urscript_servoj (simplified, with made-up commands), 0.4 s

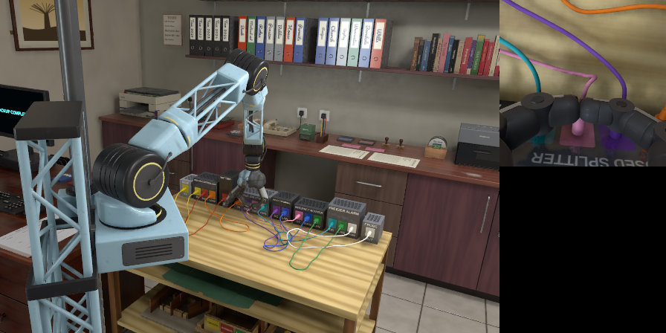R joints -33 60 22 85 -30 40 -69, 583 559 847, 2 2 -100, -73 69 0, 0, tips 0 -13 157, 30 109 169, 0 6 158, -30 109 169. Torso joints 586. Base. Camera -5 -985 1565, 33 89 -31, 94 -34 4
servoj([-0.5692, 1.0409, 0.3848, 1.4808, -0.5215, 0.6986, -1.2082])
rq_move(255)
set_thumb([0.000, -0.013, 0.157])
set_index([0.030, 0.109, 0.169])
set_middle([0.000, 0.006, 0.158])
set_ring([-0.030, 0.109, 0.169])
set_torso([0.586])
set_base([0.000, 0.000, 0.0000])

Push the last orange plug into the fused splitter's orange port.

servoj([-0.5662, 1.0300, 0.3866, 1.4975, -0.5253, 0.6844, -1.2100])
rq_move(231)
set_thumb([0.000, -0.021, 0.158])
set_index([0.030, 0.124, 0.157])
set_middle([0.000, 0.017, 0.160])
set_ring([-0.030, 0.124, 0.157])
set_base([0.000, 0.000, 0.0007])
